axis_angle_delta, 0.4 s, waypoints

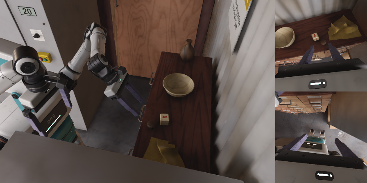R 298 -68 227, 0 0 -100, 0 -100 0, 128. L 506 171 116, 62 6 -79, 9 -100 0, 64. Camera 752 -355 836, -29 62 -73, 91 40 -2

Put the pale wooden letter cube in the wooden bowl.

right position: 0.0 0.0 0.0
left position: 13.9 4.4 -4.2; rotation: -0.10 0.43 0.90 18.4
